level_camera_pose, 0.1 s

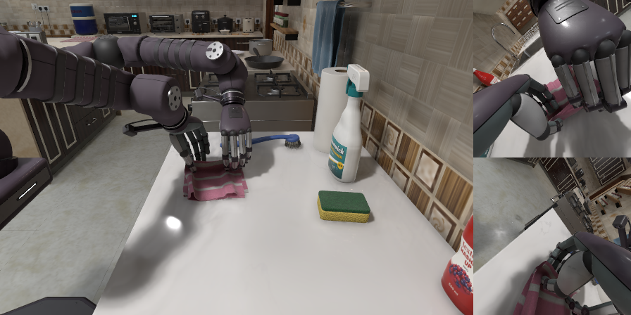R -115 369 660, 26 97 5, -6 -3 100, 20, tips 15 24 139, 21 59 140, 4 60 140, -13 57 136, -28 61 121. L -22 370 665, 1 99 -10, -6 10 99, 19, tips 15 -25 139, 21 -60 140, 4 -59 140, -13 -59 136, -27 -61 121. Camera 1306, 0 47 88, 100 1 0
R471592415526597505494497600020t500500500i500500500m500500500r500500500l500500500 L494593416501599490494510599019t500500500i500500500m500500500r500500500l500500500

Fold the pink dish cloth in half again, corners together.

Rt500498500i500502501m500502500r500505500l500504500 L494593416501599490494510599020t500503500i500498500m500497500r500496500l500496500
